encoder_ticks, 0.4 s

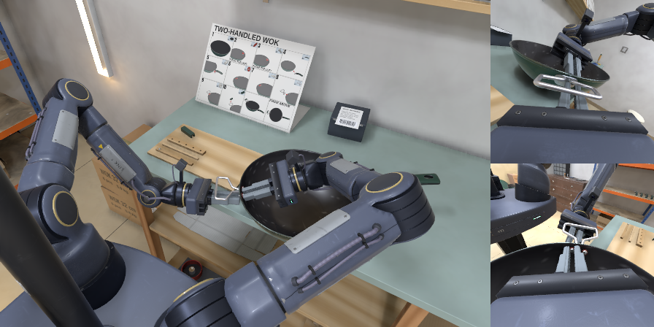R joints 25 63 34 81 10 78 49, 435 -45 85, -52 78 -35, 78 60 19, 8. L joints 36 69 28 124 103 47 -10, 417 -19 67, 43 -90 -1, -87 -41 26, 7. Torso joints 528. Base. Camera -97 -351 746, 64 38 -67, 51 -86 0
2333,2767,2434,2973,2156,2932,2604,8,2453,2836,2365,3461,3217,2584,1933,7,528,0,0,2048

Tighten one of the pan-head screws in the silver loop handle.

2244,2728,2280,2972,2278,2959,3129,6,2453,2837,2365,3461,3217,2584,1933,5,529,0,0,2048
